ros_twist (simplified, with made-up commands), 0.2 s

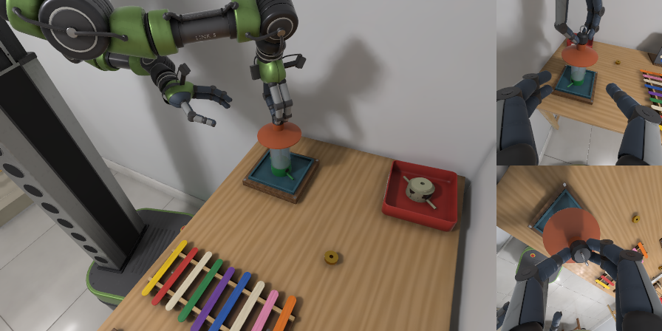R 675 47 210, 13 -21 -97, 55 -80 24, 20, tips 0 -18 143, 12 18 146, -12 20 146. L 511 64 207, 91 -10 -41, -11 -99 1, 82, tips 0 50 145, 12 -49 147, -12 -49 146. Base. Camera 789 -535 606, -25 69 -68, 97 23 -13

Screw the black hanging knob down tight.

right_twist: {linear: {x: 0.005, y: -0.002, z: 0.003}, angular: {x: -0.02, y: 0.01, z: -2.05}}
right_gripper: {position: 0.006}
right_thumb: {thumb_x: 0.000, thumb_y: 0.000, thumb_z: 0.000}
right_index: {index_x: 0.000, index_y: 0.000, index_z: 0.000}
right_middle: {middle_x: 0.000, middle_y: 0.000, middle_z: 0.000}
left_twist: {linear: {x: 0.000, y: 0.000, z: 0.000}, angular: {x: 0.00, y: 0.00, z: 0.00}}
left_gripper: {position: 0.082}
left_thumb: {thumb_x: 0.000, thumb_y: 0.000, thumb_z: 0.000}
left_index: {index_x: 0.000, index_y: 0.000, index_z: 0.000}
left_middle: {middle_x: 0.000, middle_y: 0.000, middle_z: 0.000}
cmd_vel: {linear: {x: 0.000, y: 0.000}, angular: {z: 0.00}}
